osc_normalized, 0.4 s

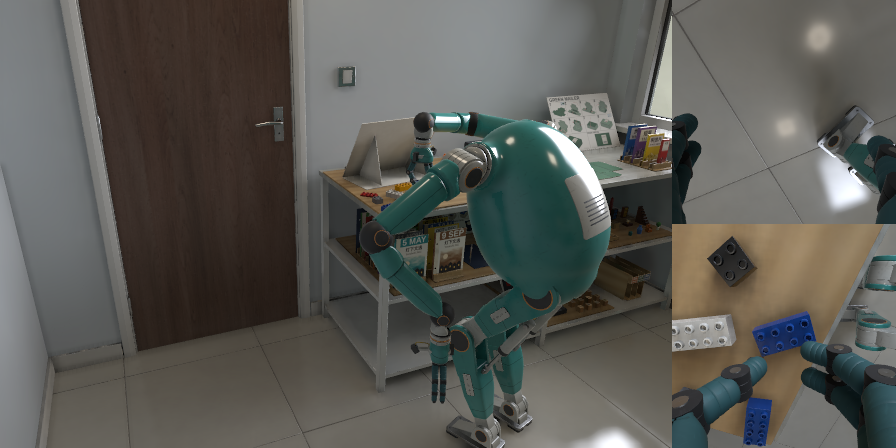R 416 -1 867, 0 0 -100, -100 -9 0, 26, tips 0 -22 146, 12 21 147, -12 21 147. L -8 395 435, 0 -1 -100, 67 -75 1, 126, tips 0 75 145, 12 -74 147, -12 -74 147. Base. Camera -774 1496 1480, 69 -62 -38, -67 -74 0

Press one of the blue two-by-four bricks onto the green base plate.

[0.013, -0.020, -0.097, -0.005, -0.004, 0.002, 0.68, 0.000, 0.023, 0.000, 0.000, -0.023, -0.003, 0.000, -0.023, -0.003, 0.000, 0.000, 0.000, 0.000, 0.000, 0.000, -1.00, 0.000, 0.000, 0.000, 0.000, 0.000, 0.000, 0.000, 0.000, 0.000, 0.000, 0.000, 0.000]
